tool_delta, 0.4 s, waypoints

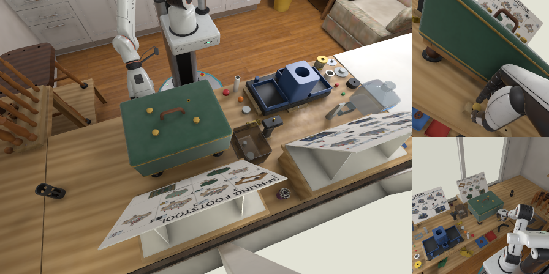R -267 746 557, 5 99 -11, 33 -12 -94, 8, tips 21 44 177, 22 85 178, 9 63 92, -14 59 82, -31 59 75. Base. Camera 798, -2 89 46, 100 2 0

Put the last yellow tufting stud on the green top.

R500491458500500497492t501505499i501494499m500500500r500501499l500500500 B500500500
